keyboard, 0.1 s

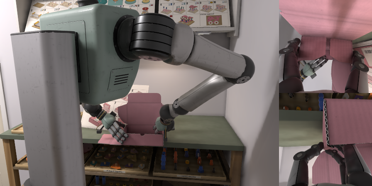R 119 450 1136, -1 66 75, -100 0 -1, 16, tips 0 -11 141, 23 11 148, 0 23 147, -23 5 145. L -87 467 1149, 77 64 -5, 7 1 100, 126, tips 0 81 142, 23 -72 148, 0 -74 146, -23 -74 146. Base. Camera 508, 0 21 98, 100 2 0

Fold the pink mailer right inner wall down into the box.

R> d1 f2 x15 L> x4
